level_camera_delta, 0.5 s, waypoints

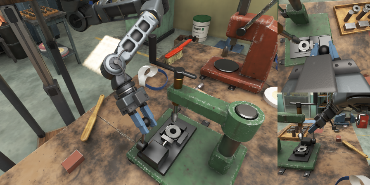R -1 446 333, 46 69 -55, -64 -17 -75, 33. Camera 1427, -5 66 75, 100 7 0

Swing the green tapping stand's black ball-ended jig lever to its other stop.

R521513523481500516467
